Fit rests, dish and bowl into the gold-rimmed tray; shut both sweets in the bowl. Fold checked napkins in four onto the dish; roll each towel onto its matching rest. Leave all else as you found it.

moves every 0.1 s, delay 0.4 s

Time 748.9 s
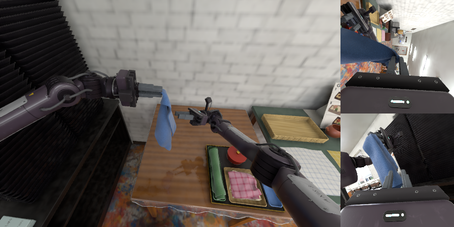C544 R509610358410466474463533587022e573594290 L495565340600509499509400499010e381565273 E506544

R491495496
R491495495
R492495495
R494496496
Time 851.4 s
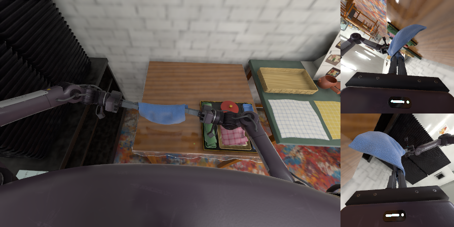C560 R516637332404498527483428433005e592617242 L464636335594533495487550586003e381566272 E503560

R500500499
hold
hold
R500502499495501500500 L500502500494498501500
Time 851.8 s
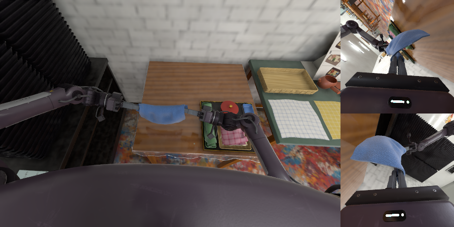C560 R516639333405502530481418446005e590618239 L465638336595532495482564574003e381569273 E503560

R500505500489502500500 L500505500487495501500
R500506500486502500500 L500507500483494501500
R500506501486503500500 L500508500483494501500
R500506501486503500500 L500507501483494501500
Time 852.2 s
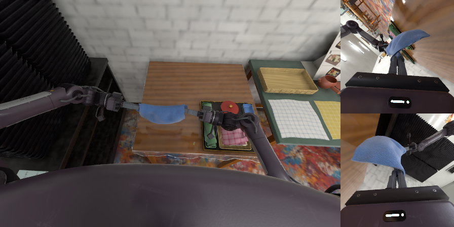C560 R516639333405503530481418446005e590618240 L464638336594533495481565573003e381569273 E503560

R500507501486503501500 L500508500483494501500
R500507501486504501500 L500507501483494501500
R500507501485504501500 L500507501483494501500
R500507500484503501500 L499507501484494501500
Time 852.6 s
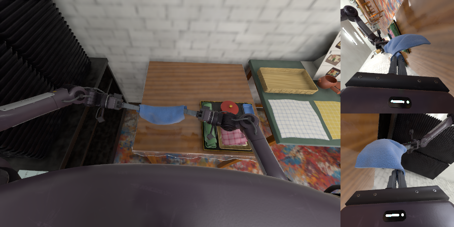C560 R516642334406509533479409465005e588619238 L464642336594533495475581553003e383571274 E503560

R500507500485503500500 L500507500484494501500
R500507501486503500500 L500507500483494502500e504503505
R500507501486503501500 L500507501483494502500
R500506501486503501500 L499507501484494502500
